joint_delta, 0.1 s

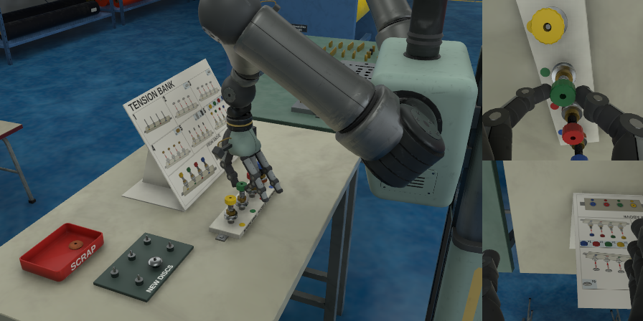R joints -26 146 27 84 -82 50 25, 528 -400 304, 0 0 -100, 0 100 0, 126, tips 0 -75 145, 23 74 147, 0 74 147, -23 74 147. L joints 129 8 -122 116 -52 26 -6, 419 14 87, -3 2 -100, 93 -37 -3, 20, tips 0 20 145, 23 -87 141, 0 -18 147, -23 -94 137. Torso joints 671. Base. Camera 89 1028 701, 27 -84 -46, -95 -30 -1

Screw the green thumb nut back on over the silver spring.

L526478474504535506218485t500496499i500499499m500508497r500500500 B500500500
